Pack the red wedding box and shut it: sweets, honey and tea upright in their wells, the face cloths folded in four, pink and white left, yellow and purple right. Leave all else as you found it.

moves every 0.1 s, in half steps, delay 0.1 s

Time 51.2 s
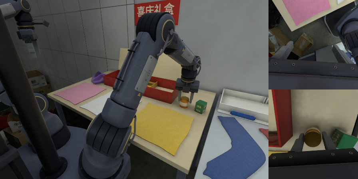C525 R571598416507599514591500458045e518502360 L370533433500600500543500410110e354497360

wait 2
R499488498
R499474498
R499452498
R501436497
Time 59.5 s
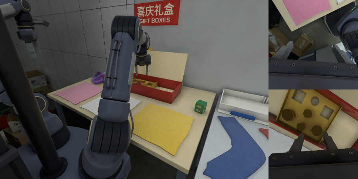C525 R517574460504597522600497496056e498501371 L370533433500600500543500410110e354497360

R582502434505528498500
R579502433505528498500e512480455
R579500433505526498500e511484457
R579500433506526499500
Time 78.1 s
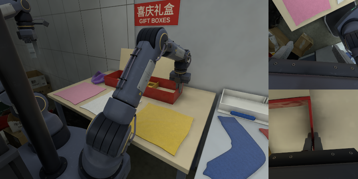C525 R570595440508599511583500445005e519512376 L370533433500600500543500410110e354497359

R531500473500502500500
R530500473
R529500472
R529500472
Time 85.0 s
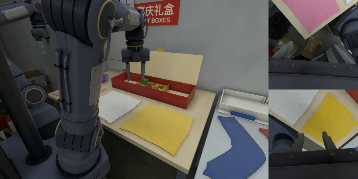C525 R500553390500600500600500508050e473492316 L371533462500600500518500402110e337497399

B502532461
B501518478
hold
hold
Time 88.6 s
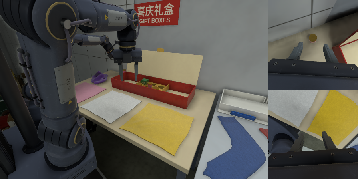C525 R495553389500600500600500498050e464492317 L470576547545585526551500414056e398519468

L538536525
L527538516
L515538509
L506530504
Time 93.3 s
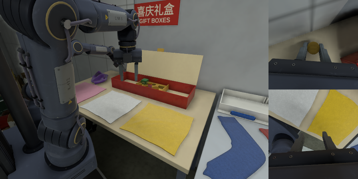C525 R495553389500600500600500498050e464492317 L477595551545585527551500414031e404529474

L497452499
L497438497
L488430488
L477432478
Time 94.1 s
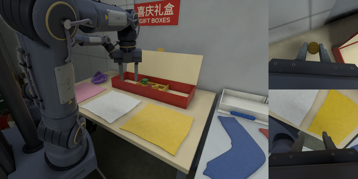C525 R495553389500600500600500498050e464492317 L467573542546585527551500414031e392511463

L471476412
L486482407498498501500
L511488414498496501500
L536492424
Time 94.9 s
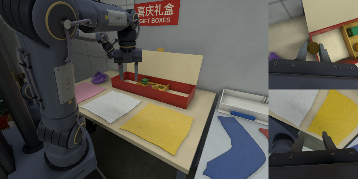C525 R496553389500600500600500498050e464492318 L475568512544585529555500416031e389499447

L587498450500496500500
L587498450
L587498450502496499500
L585498450e573524471
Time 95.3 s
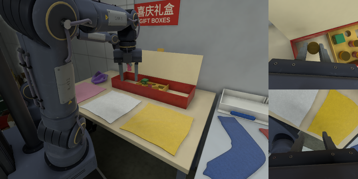C525 R496553389500600500600500498050e464492317 L496568500543585530557500418031e407503442

L587498450499496498500
L587498450499496498500
L586498452500496500500
L584498453
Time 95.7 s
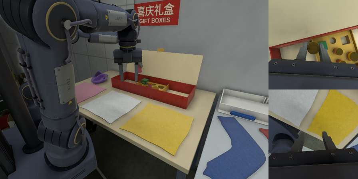C525 R496553389500600500600500498050e464492317 L516568489542585532560500420031e423511436

L578502454501498497500
L570508460501496497500
L550520471
L529532482
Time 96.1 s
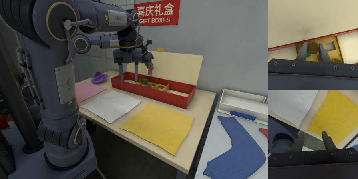C525 R496553389500600500600500498050e464492317 L531569481542585533562500421031e433520433

L512542492
L501550497
L496550502
L496546502
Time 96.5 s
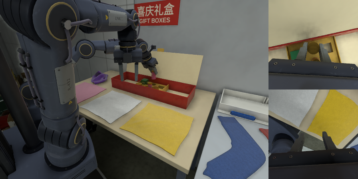C525 R496553389500600500600500498050e464492317 L535579479542585533562500421031e437525432

L496534500
L497522499
L497508499
hold
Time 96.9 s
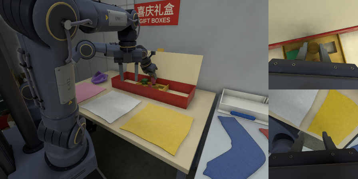C525 R496553389500600500600500498050e464492317 L535586479542585533562500421031e438525432

hold
hold
hold
L500500500
L502502499
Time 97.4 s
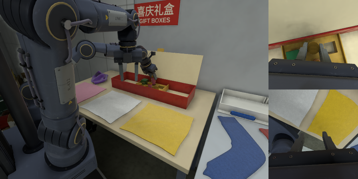C525 R496553389500600500600500498050e464492317 L535586479542585533562500421031e438525432

L500504500
L497504499
L497504499
L497504499
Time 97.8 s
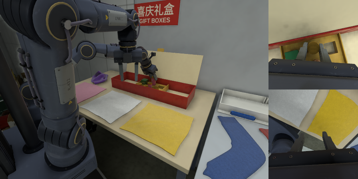C525 R496553389500600500600500498050e464492317 L536588479542585533562500421031e438526432

L498504501
L498504501
L497506499
L497508499
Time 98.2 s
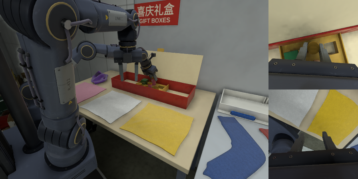C525 R496553389500600500600500498050e464492317 L536589479542585533562500421031e439526433

L497508499
L497508499
L497508499
L498510501
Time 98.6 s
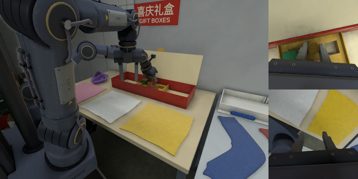C525 R496553389500600500600500498050e464492317 L536591479542585533562500421031e439527432

L498510501
L497510499
L497508499
L497504499
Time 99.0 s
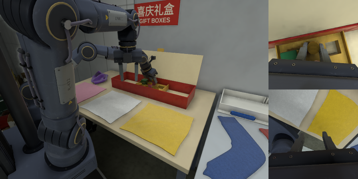C525 R496553389500600500600500498050e464492317 L536594479542585533562500421031e439527433

hold
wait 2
L498498501500500500511
hold
hold
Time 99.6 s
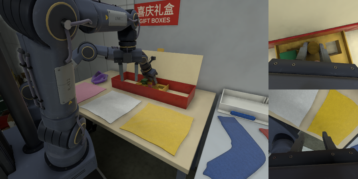C525 R496553389500600500600500498050e464492317 L536594479542585533562500421039e439528433

hold
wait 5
L496500500
hold
hold
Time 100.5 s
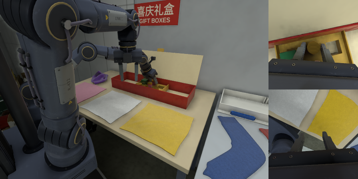C525 R496553389500600500600500498050e464492317 L536594479542585533562500421042e439527433

hold
L498486501
L498474501
L497456499
L494440496
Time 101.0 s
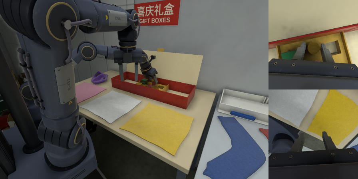C525 R496553389500600500600500498050e464492317 L536591479542585533562500421042e438526433

L485428491
R495500502500498500500 L475426489498500501500
R489502505500496500500 L453438493497504503500
R484506509500494500500 L431456498499510507503
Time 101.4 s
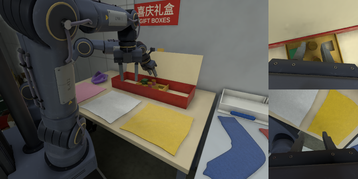C525 R495553389500600500600500499050e464492318 L532576477541585532561500421042e432518432

R482508513500490500500 L412478505498514510500
R479510516500488500500 L399494511494516511500
R477512517500488500500 L391502517494516511500
R475512518500488500500 L388502516494516511500
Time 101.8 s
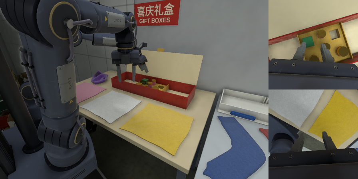C525 R492556392500600500600500507050e464492319 L513572478538589526553502415045e416505435

R477512517502486499500 L392502514494516511500
R477512517502486499500 L392502514494516511500
R477512517500488500500 L390502515495518513500
R476510515500488500500 L394502513495518513503
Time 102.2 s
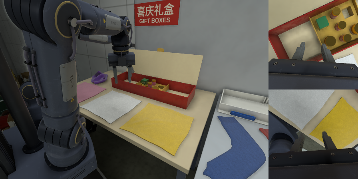C525 R487559396500600500599500517050e464492322 L489573481534592518541502409045e398498439

R478510514500488500500 L395502515494516511500
R479512516500488500500 L392500514494516511500
R477512517500488500500 L394500513494516511500
R477512517500486500497 L392502514495516513500
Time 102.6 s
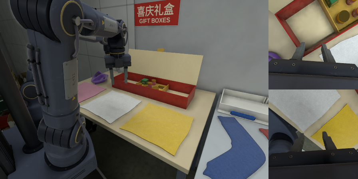C525 R482561400500600500597500526050e464491325 L466573484528595510529502404048e383495441

R474514521502486499497 L396504512497518512500
R466518526502484499500 L395506510497520512500
R452520539500482500500 L405510504498522510500
R442526555500480500500 L408514500500526509500
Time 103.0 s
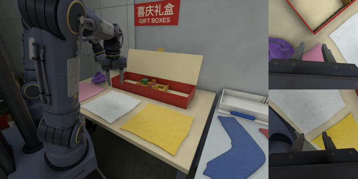C525 R476565405500600500593500537047e465491331 L444575487521598504515501401048e370494439

R434530563500478500500 L412518496500528511500
R429532565500478500500 L415518492502530510500
R428532568501478502500 L415518492501530508500
R426532569503476501500 L413518493501530508500
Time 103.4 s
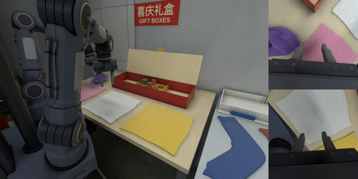C525 R463571417501600499587500549047e464490342 L428578486516599501496502400048e363493436

R429532567502476499500 L418518493502530510500
R428532568502476499500 L418518493502530510500
R428532568501476502500e471518581 L416520494501530508500
R430530565501478502500 L416518494501530508500
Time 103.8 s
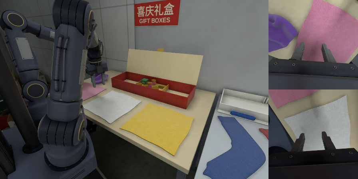C525 R447578432501600500577500564047e460493360 L409583485510600500473502404048e355493431

R429532565503478501500 L415518492502530510500
R431534566502476499500 L417518492502528510500
R439534559500480500500 L429524493501526508500
R449538547501484502500 L441530496502522505500
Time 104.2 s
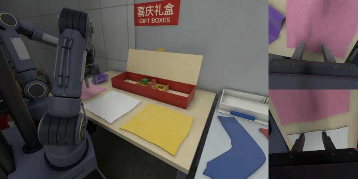C525 R430586449501600499563500578047e451501381 L389588483503600499451501413048e348493425

R469546529503490501500 L463538497502514504500
R486550513502494499500 L482544495
R496550502 L494550496501502502500
R499548498 L497548499
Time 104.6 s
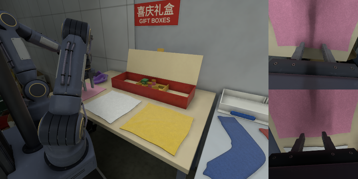C525 R423597455501600499557500582047e448506389 L382597483501600500443500418048e351493428

R501536497 L499536498
R501524497 L501522497
R501510497 L501510497
hold
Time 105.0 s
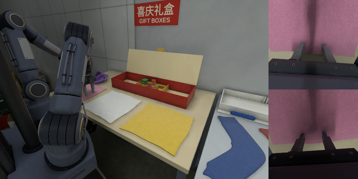C525 R424604454500600500557500582047e448507391 L382604483500600500443500418048e354493432

L499498498
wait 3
L501498497
L503498497
hold
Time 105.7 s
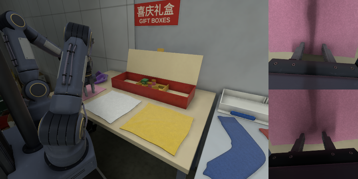C525 R424604454500600500557500582047e448507391 L382604483500600500443500418048e354493431

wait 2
R499500498 L501500497
R499502498 L501502497
R499504498 L499502498
R501506497 L499502498
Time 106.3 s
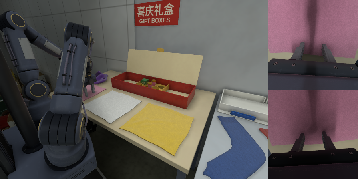C525 R423605455500600500557500582047e448508391 L382605483500600500443500418048e354493432

R501506497
R501506497 L499502498
R501506497500500500493 L499504498500500500492
hold
R501504497500500500493 L499502498
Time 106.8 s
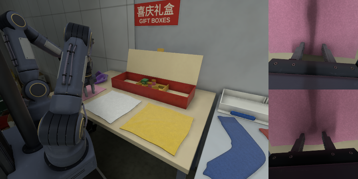C525 R424605455500600500557500582047e448508391 L382605483500600500443500418047e355493432

hold
hold
hold
R501504497500500500492 L501502497500500500492
hold
